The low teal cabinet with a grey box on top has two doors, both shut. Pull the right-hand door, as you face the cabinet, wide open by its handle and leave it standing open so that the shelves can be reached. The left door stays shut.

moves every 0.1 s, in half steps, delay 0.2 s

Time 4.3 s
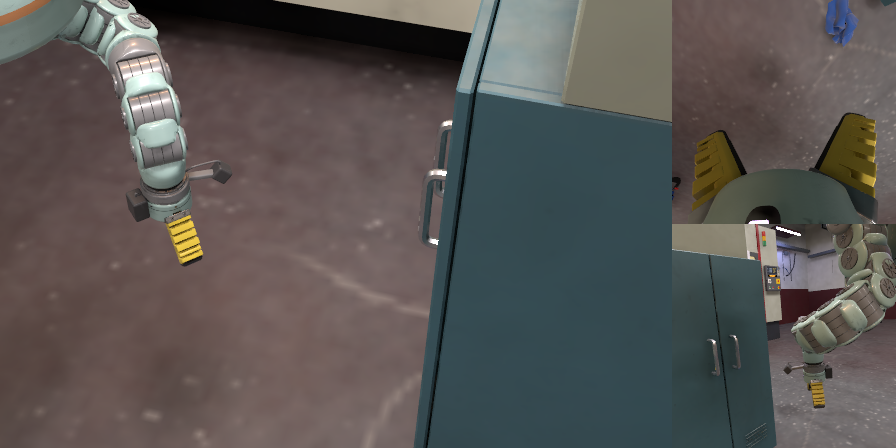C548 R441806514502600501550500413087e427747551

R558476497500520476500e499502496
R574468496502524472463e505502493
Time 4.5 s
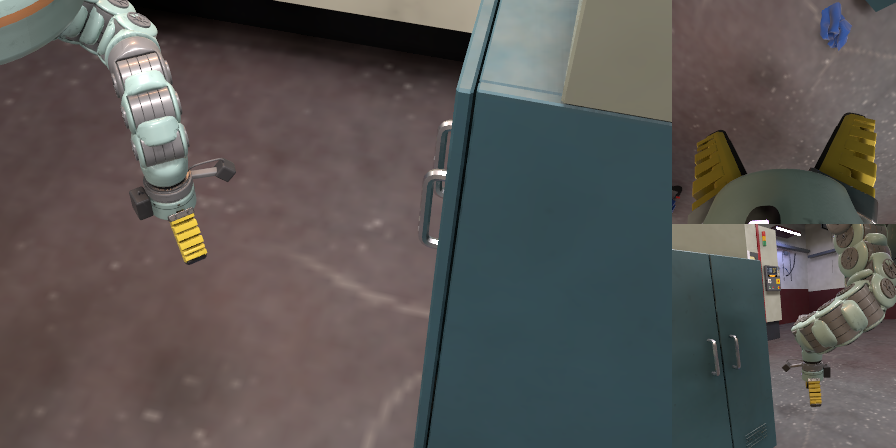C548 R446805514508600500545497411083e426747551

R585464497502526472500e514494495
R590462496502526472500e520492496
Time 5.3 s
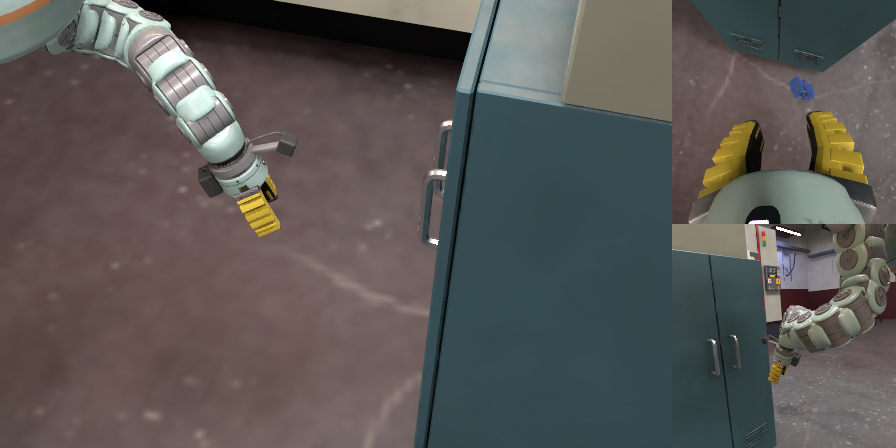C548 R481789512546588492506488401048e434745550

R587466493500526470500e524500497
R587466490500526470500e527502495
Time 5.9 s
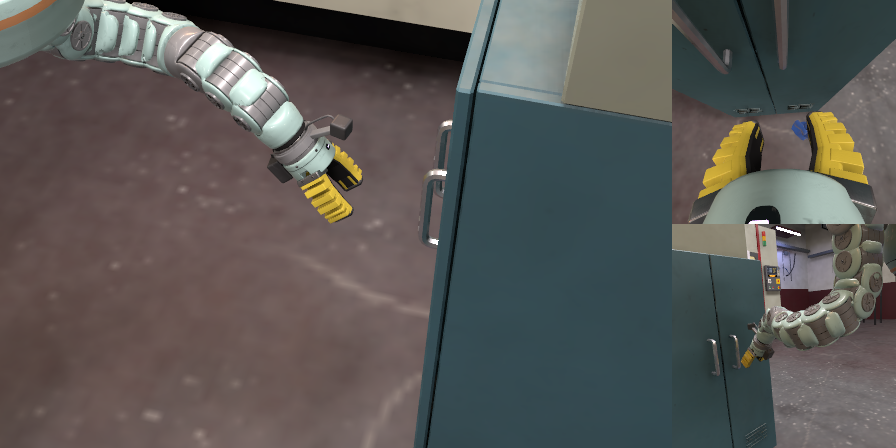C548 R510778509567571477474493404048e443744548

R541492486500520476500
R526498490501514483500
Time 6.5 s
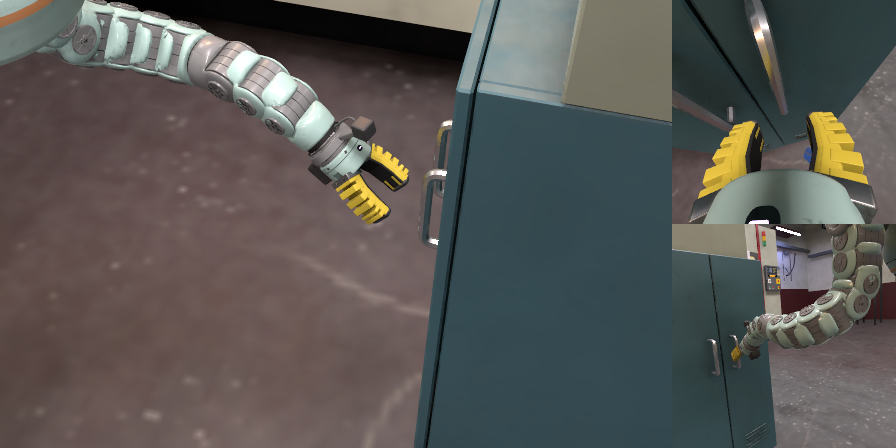C548 R520776505574558467459500409048e446746546

hold
R517500493
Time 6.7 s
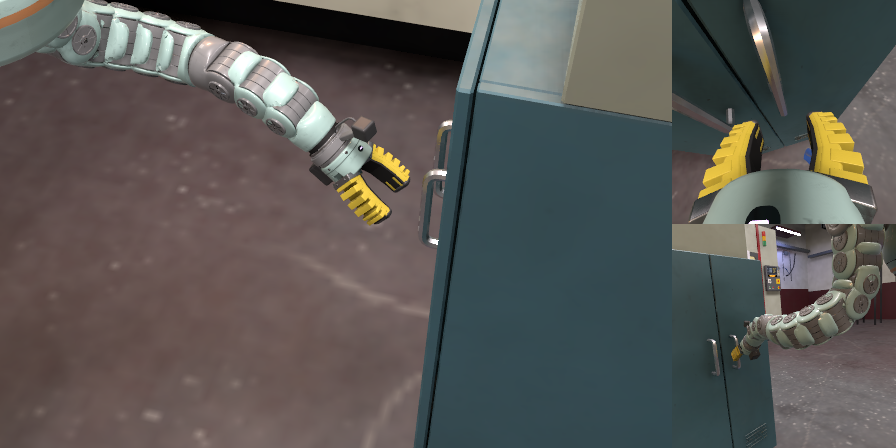C548 R520776505574558466458500409048e447746546

R537500481500500500460
R553498472500500500460
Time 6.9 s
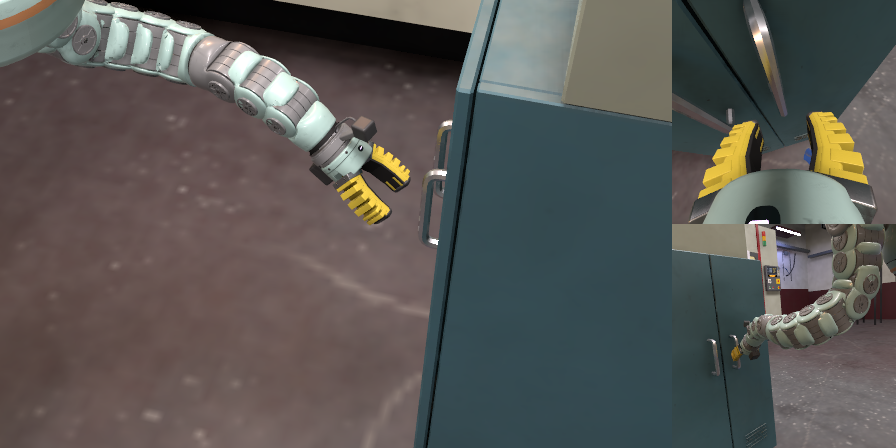C548 R523776504574558466458500409048e447746545

R556498472500500500460
R545498479
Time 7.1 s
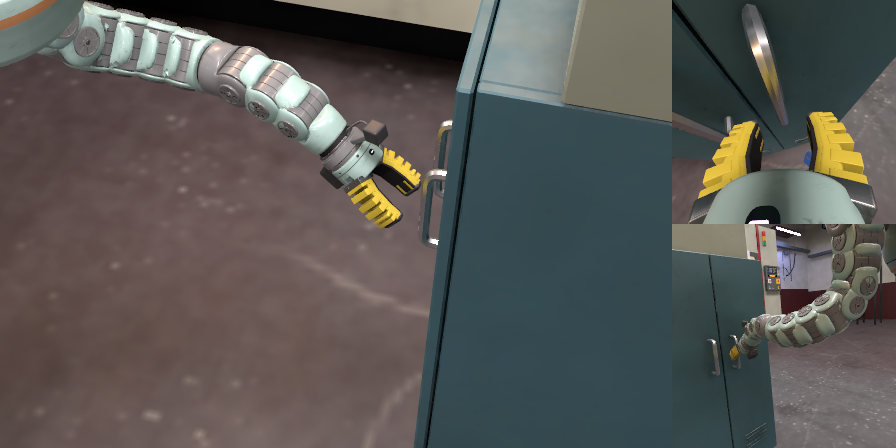C548 R527776502574557465458500409047e451746539

R529500485502498499460
R513502491502500499466
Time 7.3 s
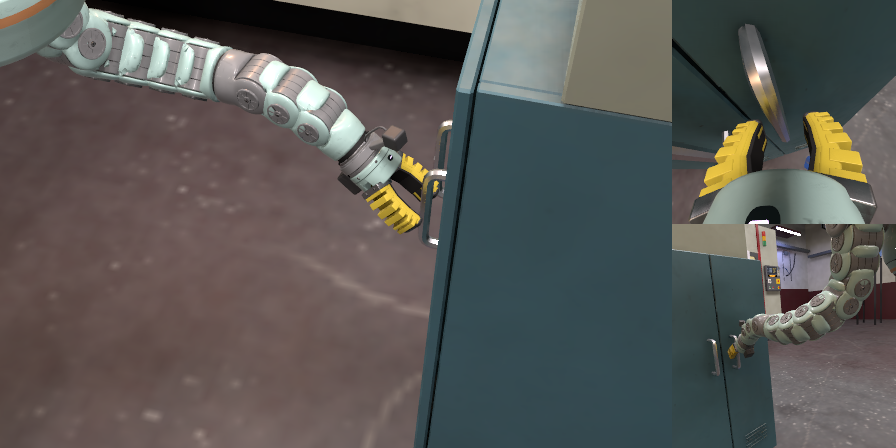C548 R533775499574557465458499409030e455746534

hold
R499500493
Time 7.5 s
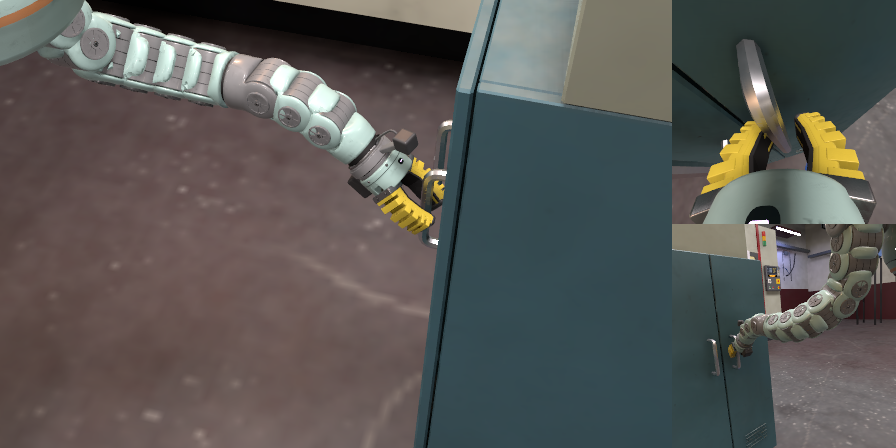C548 R534776500575557466458501409016e456745532

hold
R499500490498500501500
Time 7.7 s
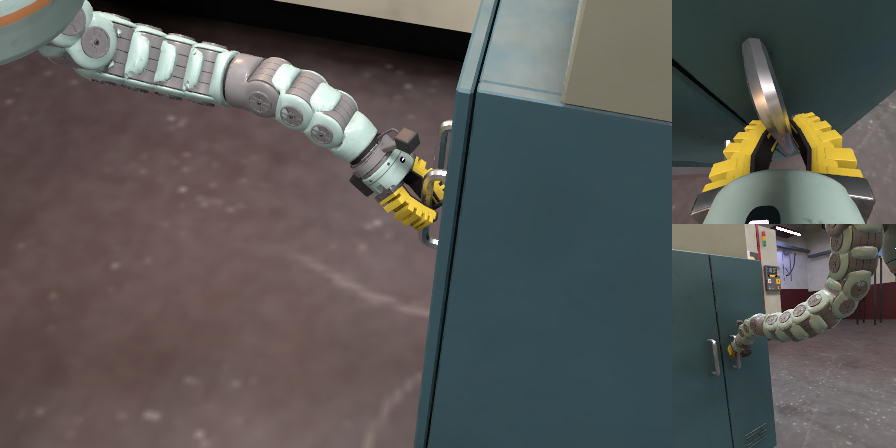C548 R534776500575557466458501409014e456745532

hold
hold
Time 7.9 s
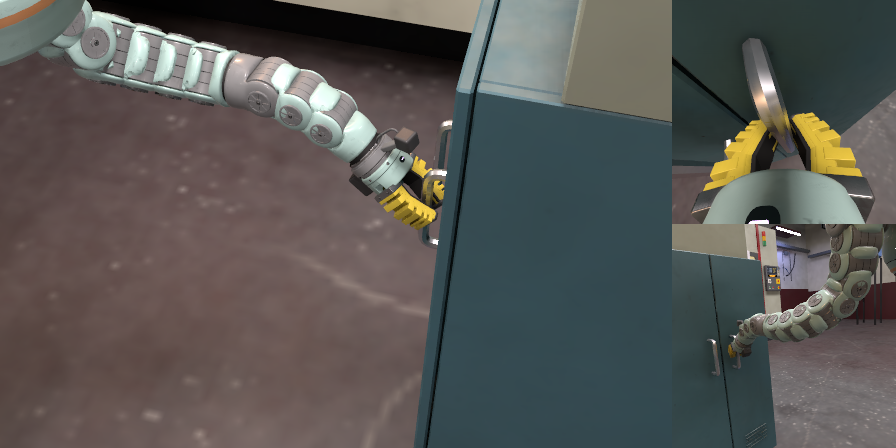C548 R534775500574558466458501409014e457745532

R496502490
R491502489497498500500
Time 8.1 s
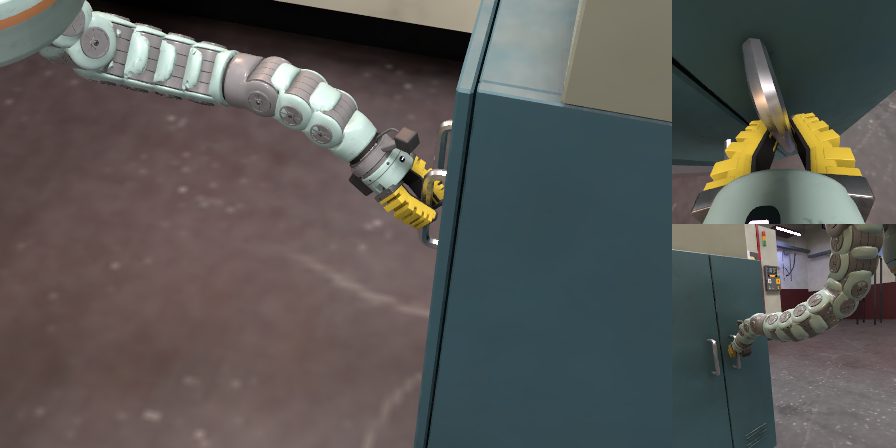C548 R534775500574558466458501409014e457745532

R481502490498496501500
R471502491498494501500
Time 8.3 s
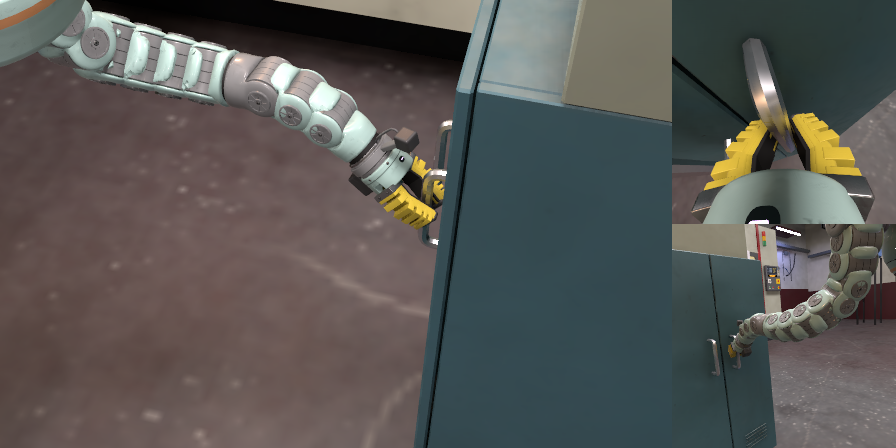C548 R534775500575557467459501409013e456745533

R460502490498494501500
R453502488498492501500
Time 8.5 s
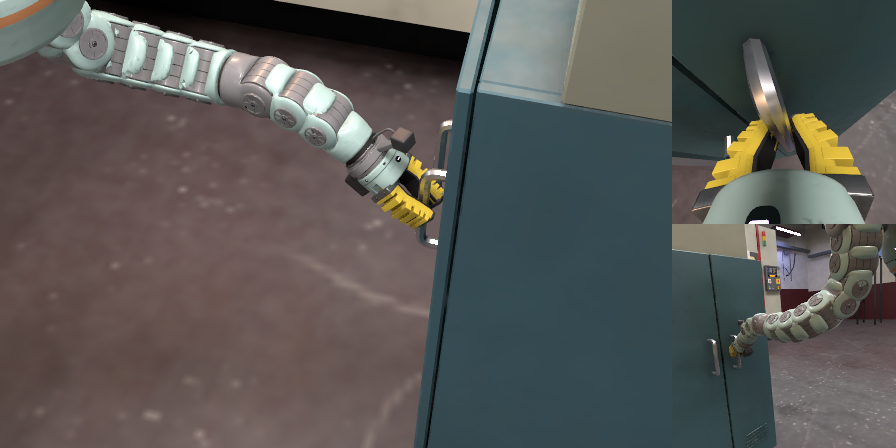C548 R531775500576557469461501408012e454746534

R447502485498490501500
R442502482499488498500e467506511
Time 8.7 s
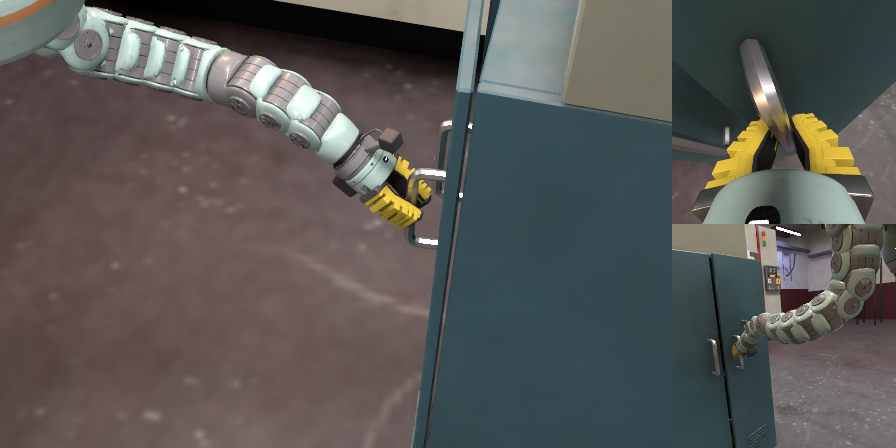C548 R526775500576558471464501407013e451746537

R434502476499486498500
R428502470497486500500
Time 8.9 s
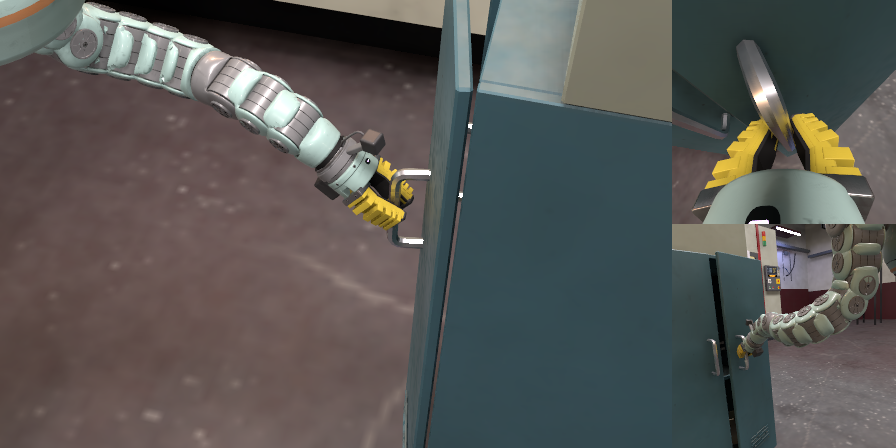C548 R517775499578558477471501404013e447747539

R426500461497484500500
R429500456499482498500
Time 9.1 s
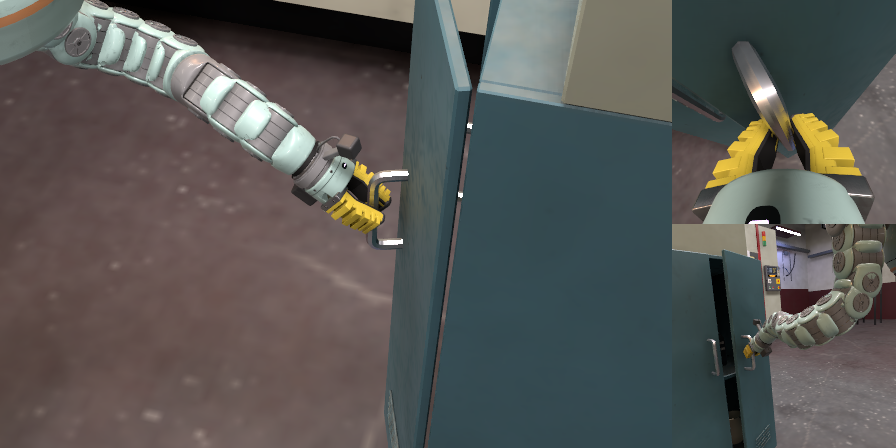C548 R511776497579558480475501403013e442748538

R431500449499482498500
R434500443497482500500e473514442
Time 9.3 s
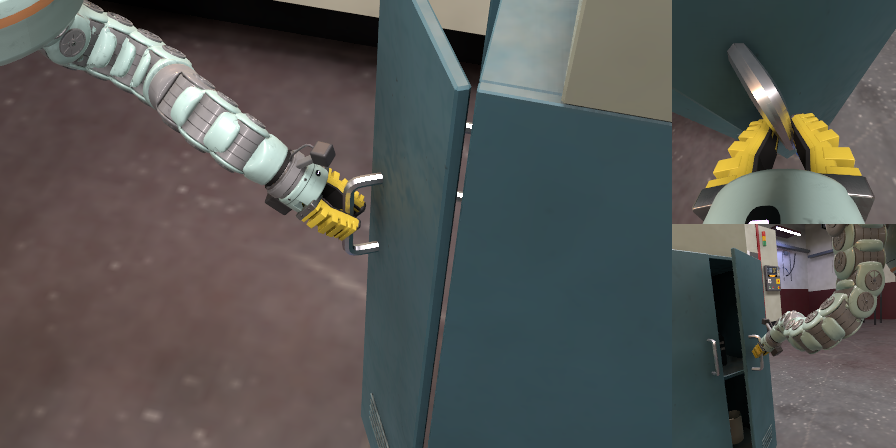C548 R500776492581558488484501401012e438751534

R438500435497484500500e479508433
R442500428499484498500
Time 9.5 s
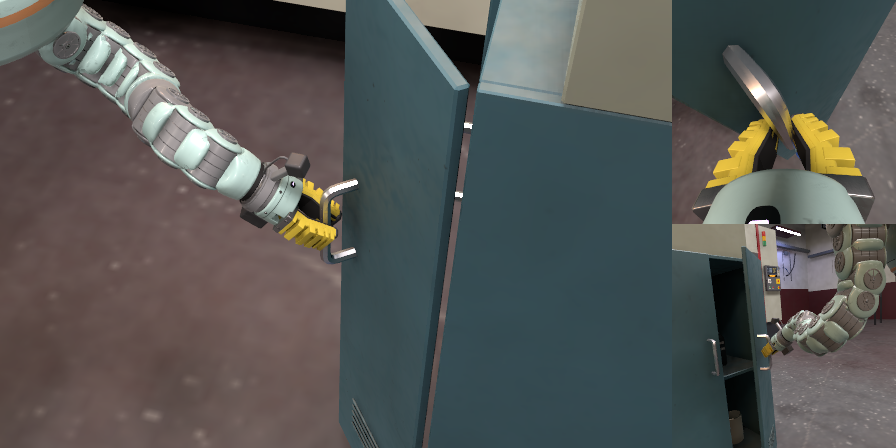C548 R493776486581558493492501400012e434753528

R448500423499482498500
R453500416500482500500
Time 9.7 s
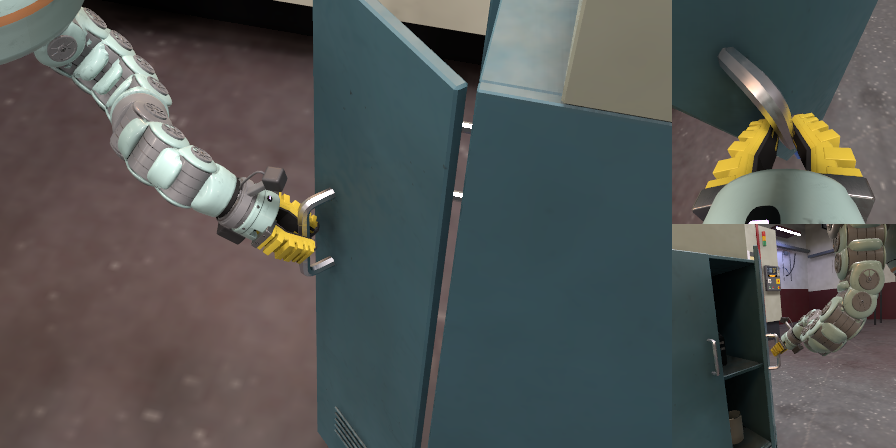C548 R488776481582558498497501400013e432754520

R459498411500484500500
R468498409499484498500
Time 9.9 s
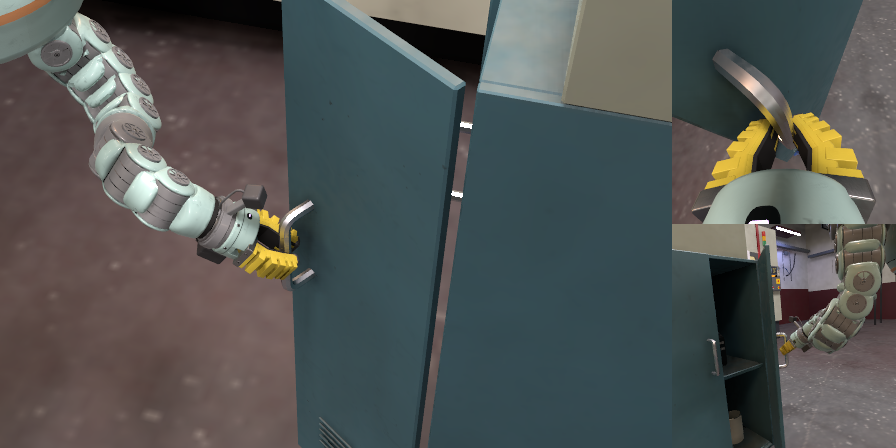C548 R482776474582558504505500400014e429754510

R476498409499484498500
R484496413500484500500
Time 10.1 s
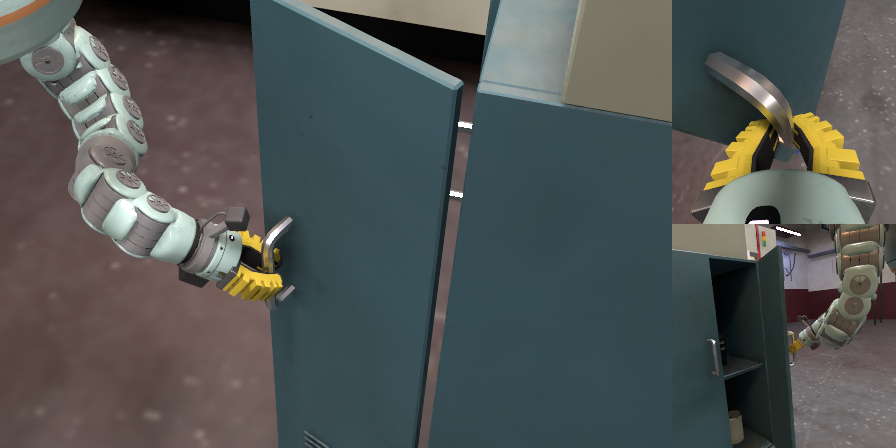C548 R478776465581558509511500401014e425753499

R492496422502486499500
R497494433500488497500
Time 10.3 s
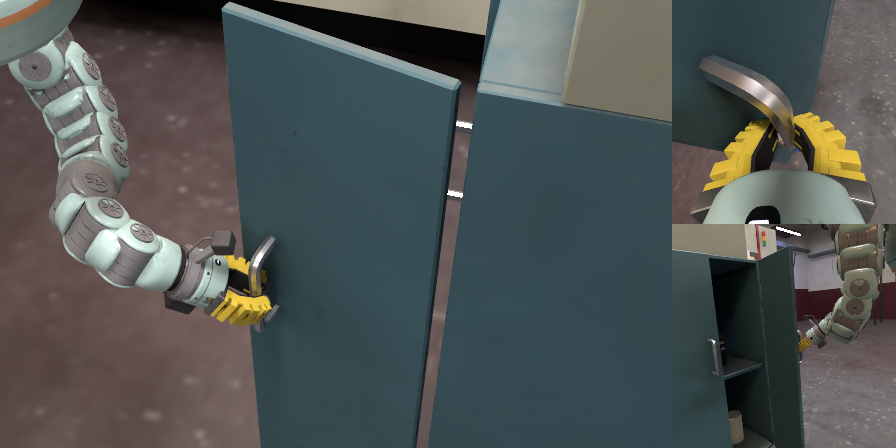C548 R475776454580558516520500402015e421750487

R502494445502490499500
R504494456502492499506e484462434
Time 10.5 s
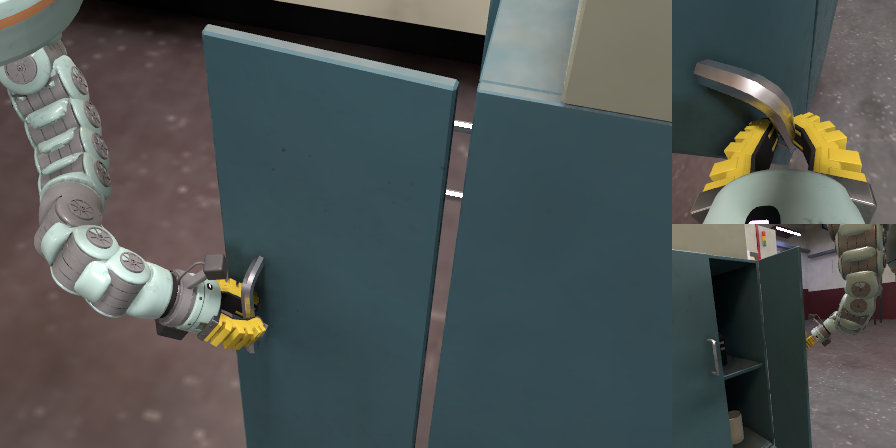C548 R474776448580558519523500403015e418746477

R506494468500496500500
R507494481500498500500
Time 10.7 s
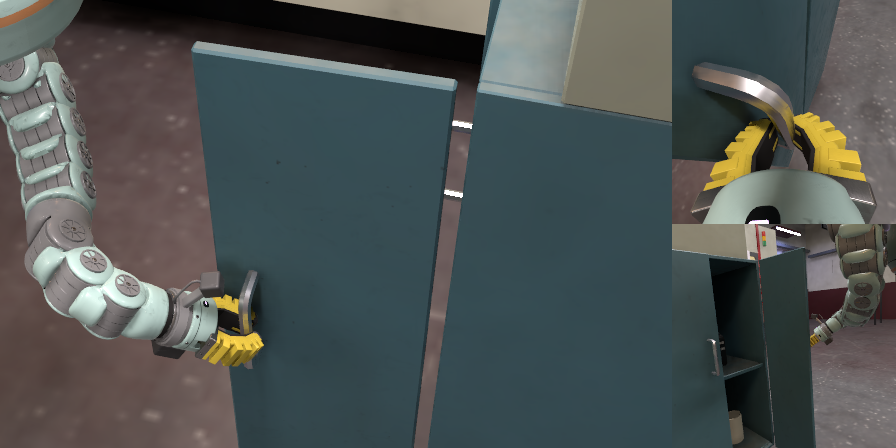C548 R474776443579557523528500404014e415741469

R508494493
R499498496
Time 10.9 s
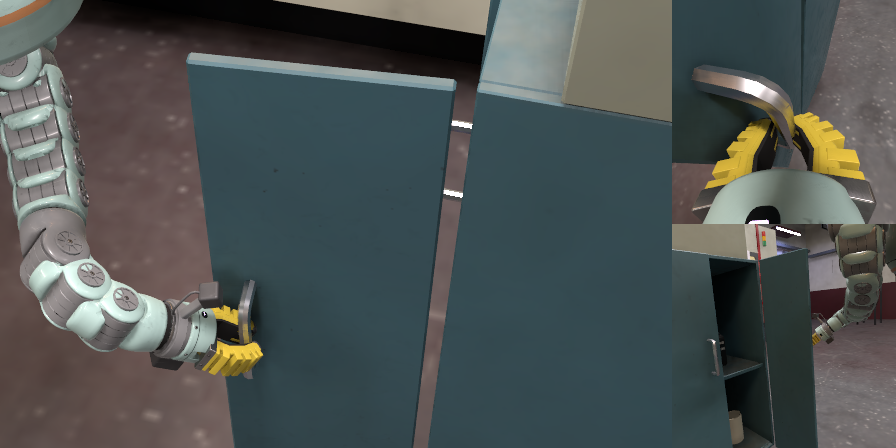C548 R475776442579557523528500404022e415738466

hold
hold
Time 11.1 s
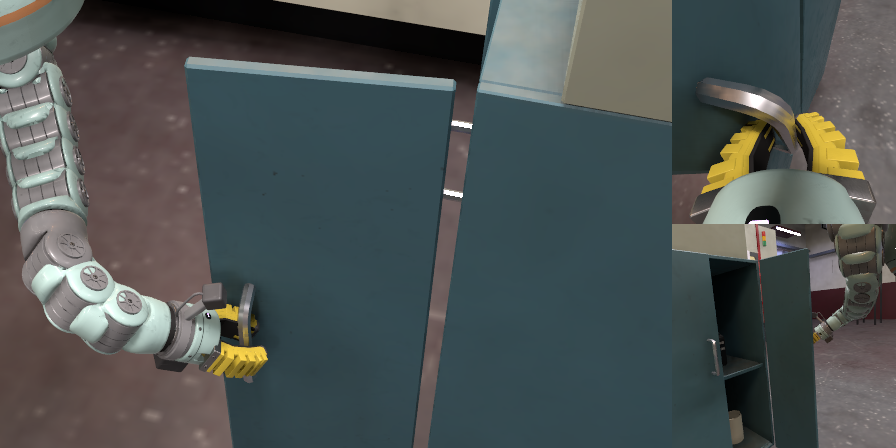C548 R475775441579557523528500404024e415738465

R500502500
hold
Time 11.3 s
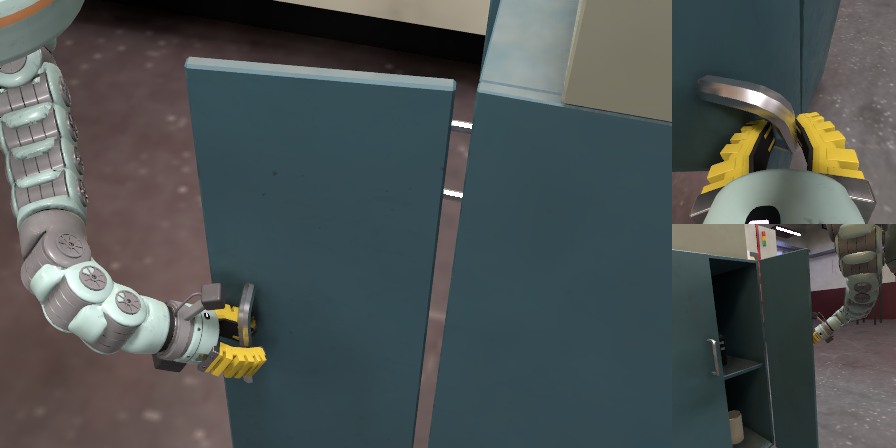C548 R474775441579557523528500404024e415738465

hold
R496500498
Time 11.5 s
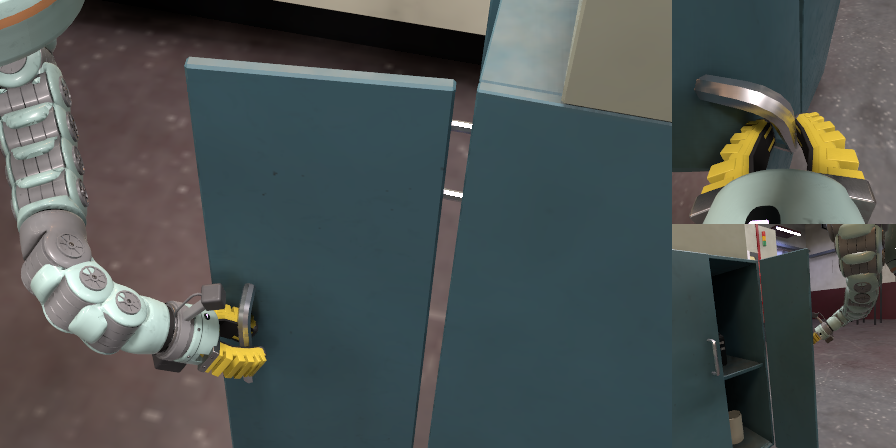C548 R475776441579557523528500404024e415738465

R490500495
R479500492
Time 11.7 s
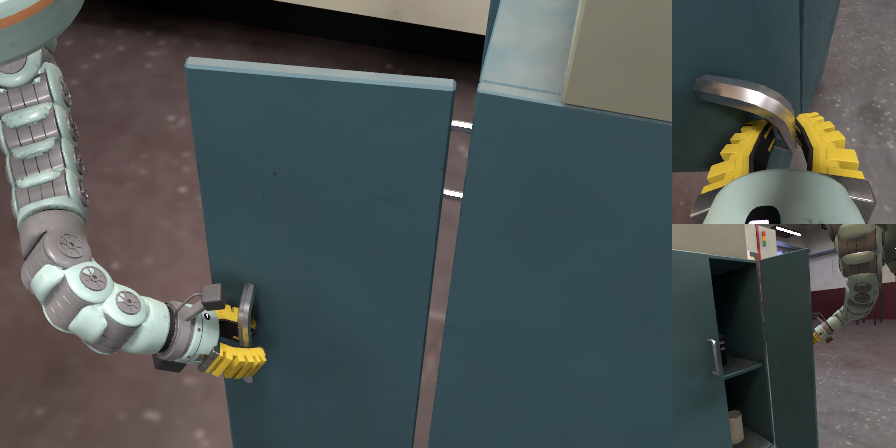C548 R474776441579557523528500404024e415738465

R471500488500500500540
R463498488500500500540
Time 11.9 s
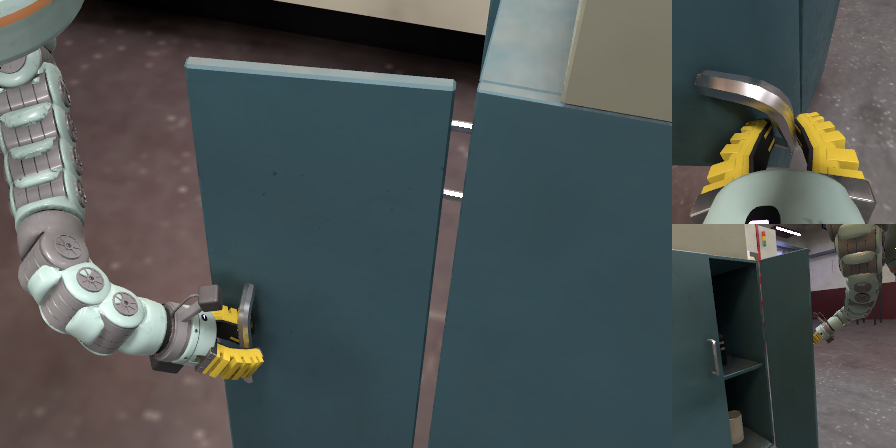C548 R472776440579557523528500404024e414737465

R458496489500500500540
R454494490500500500540
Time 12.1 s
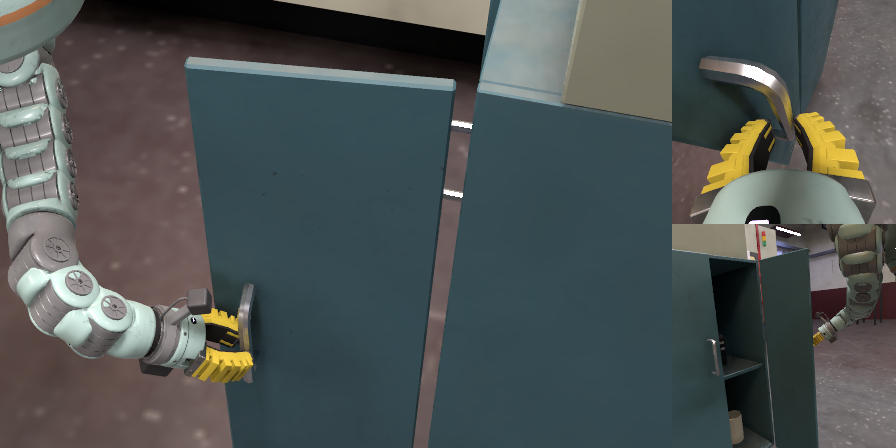C548 R467775438579557523528500404024e411737464

R454492493500500500540
R452490494500500500540
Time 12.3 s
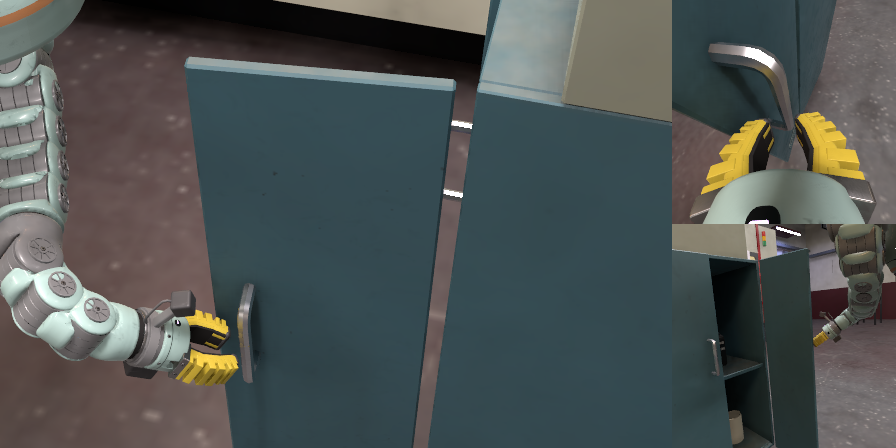C548 R464775438579558523528500404035e408737464

R500500500500500500540
R521504503500500500535
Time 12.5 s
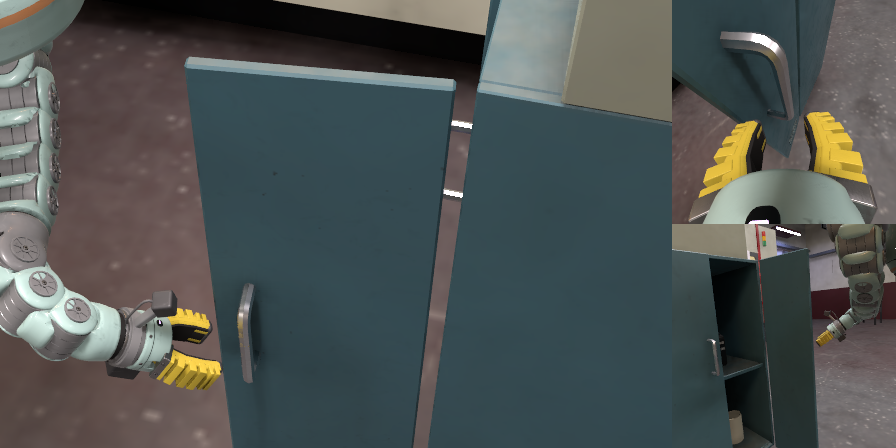C548 R459774437579558522527500404052e405738464

hold
hold
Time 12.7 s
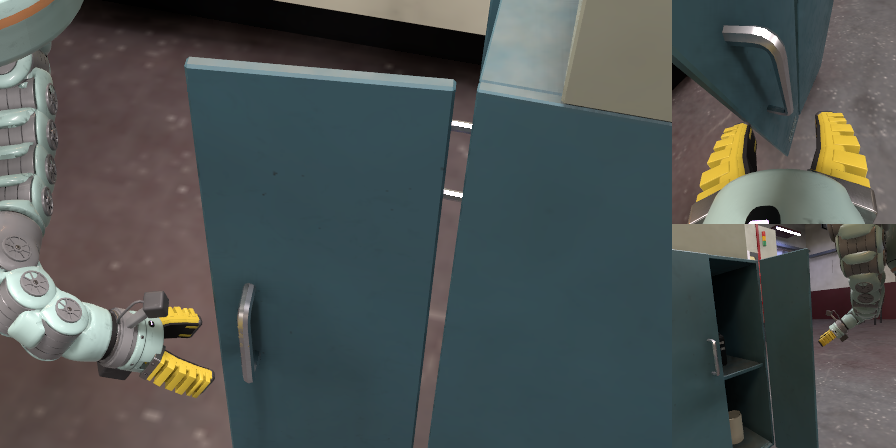C548 R461774438579557523528500404073e407738464

hold
R496500498
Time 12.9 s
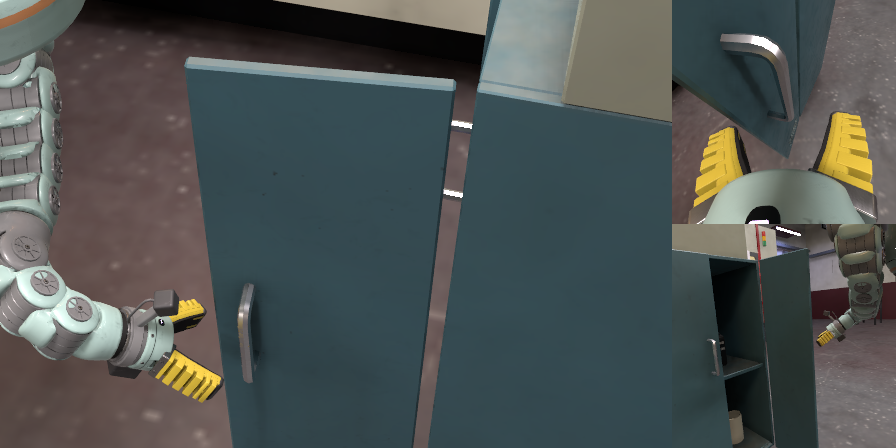C548 R461774438579557523528500404084e407738464

R487500498500506500500
R475502496500514500500
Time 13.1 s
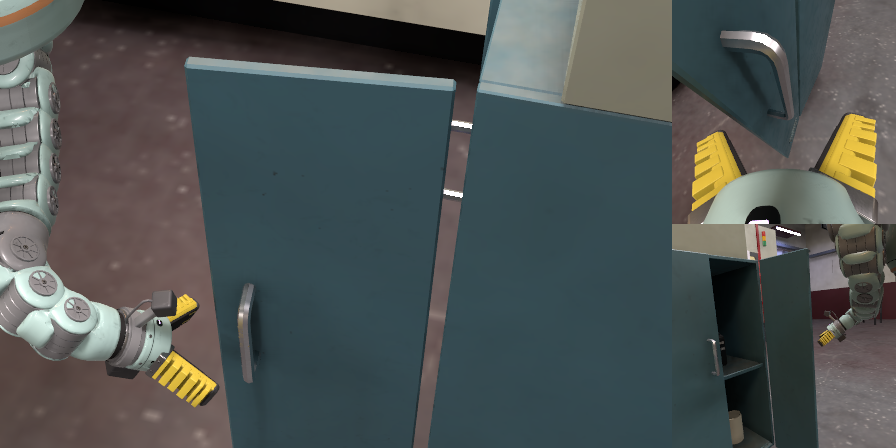C548 R461774437579558523528500404087e406738464

R456508496500524500500
R445508495500530500500
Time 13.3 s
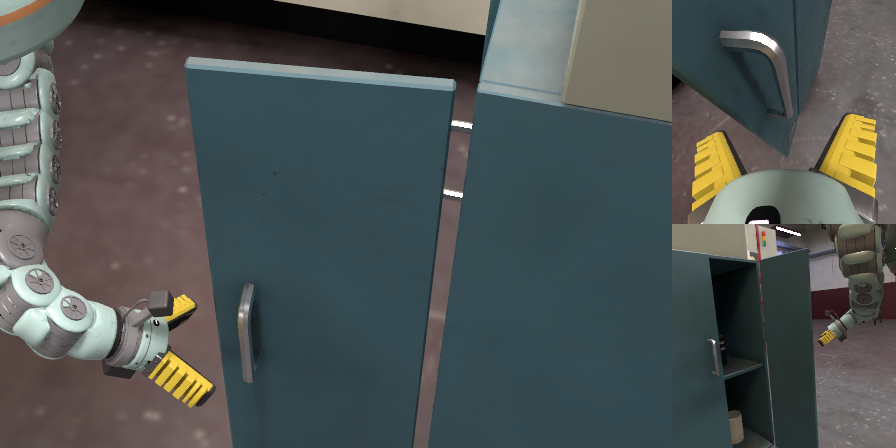C548 R458774437580558518523500403087e405740466

R441508493502532499500e452536545
R444508494502532499500e449528542
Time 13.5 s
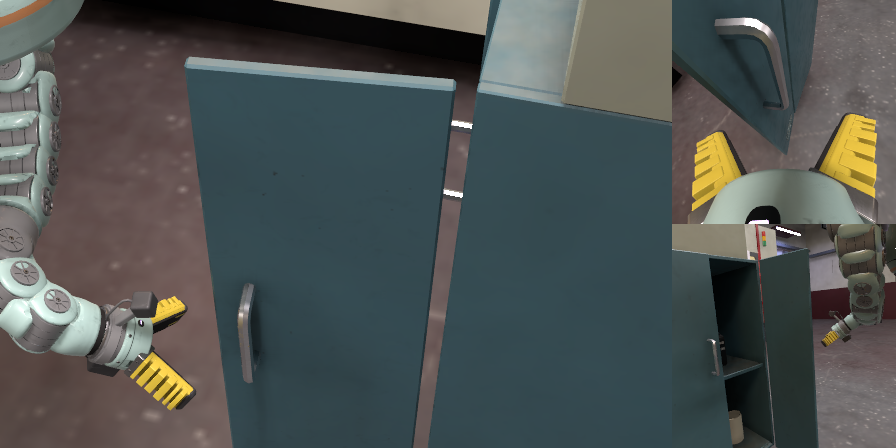C548 R451775436581558507508500400087e401744471

R447506494500530500500e453522541
R452504494500528500500e462516536
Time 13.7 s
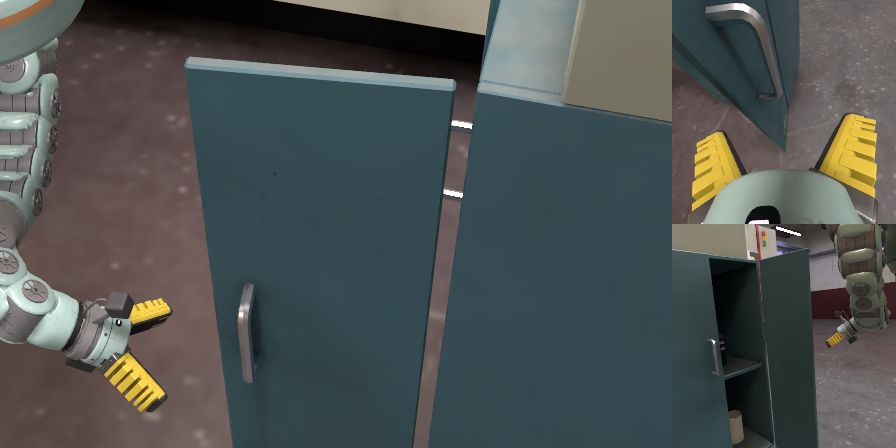C548 R446776435582557500499500400087e396748476

R463506495500520500500
R479504497500512500500
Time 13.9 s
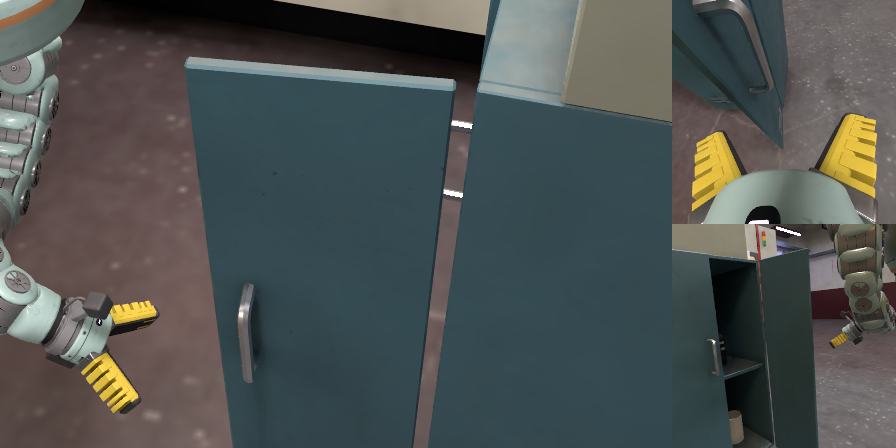C548 R441776434581558491489500401087e391749480

R492500497
hold
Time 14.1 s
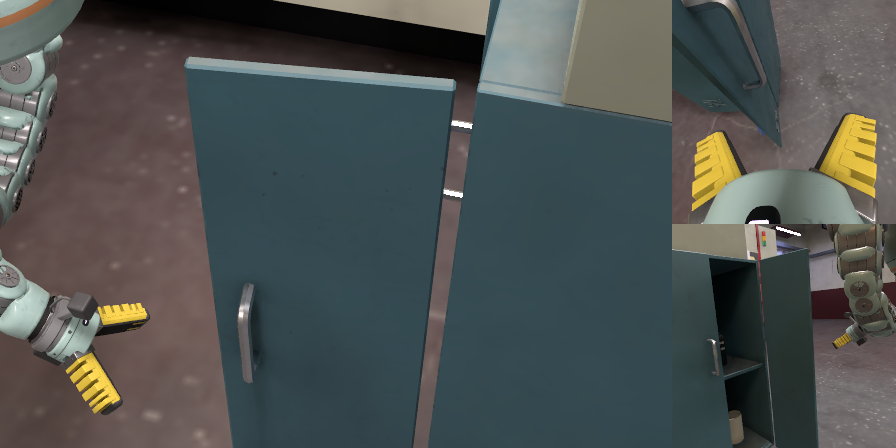C548 R438777434581558487483500401087e390750481

R499500498
hold
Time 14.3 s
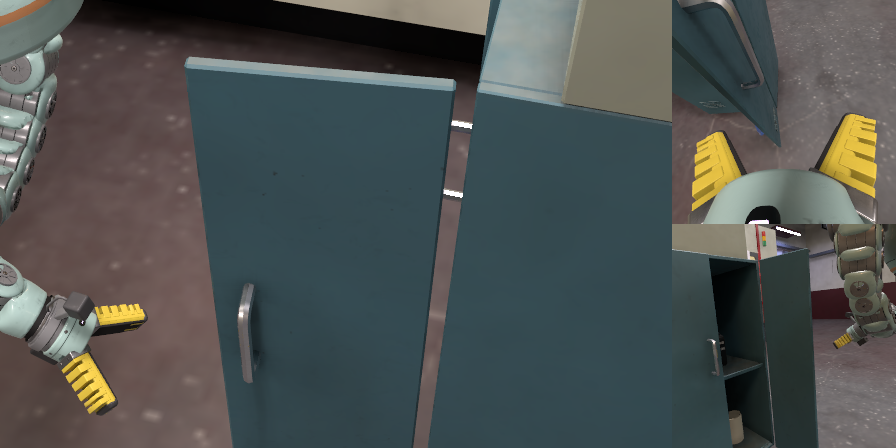C548 R438777434581558487483500401087e389750482

hold
hold
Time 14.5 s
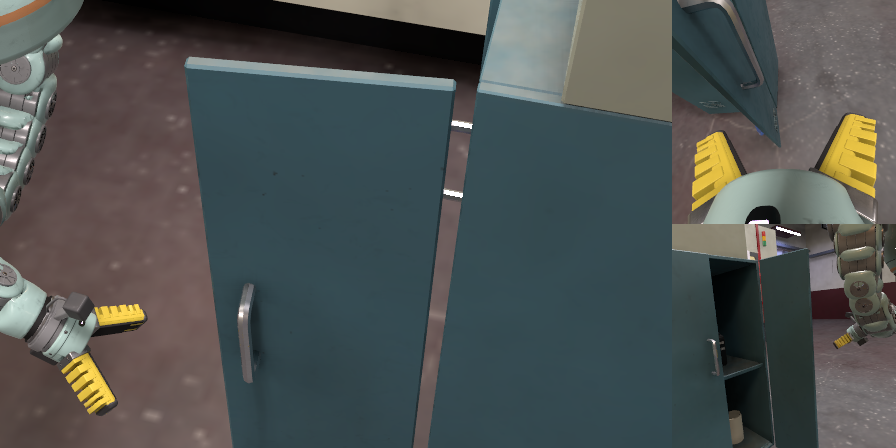C548 R438777434581558487483500401087e389750482

hold
hold
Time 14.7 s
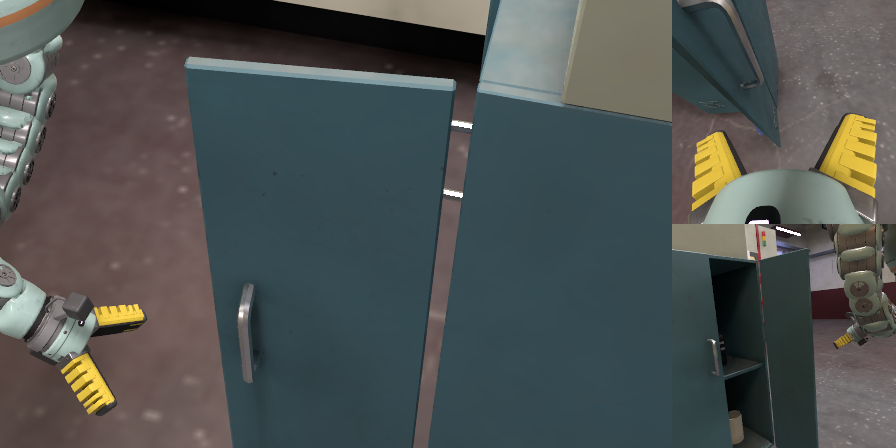C548 R438777434581558487483500401087e389750482

hold
hold
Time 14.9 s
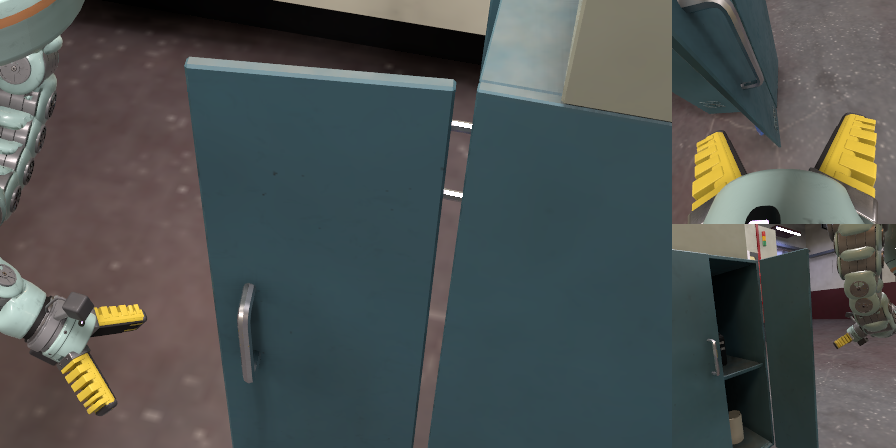C548 R438777434581558487483500401087e389750482

done
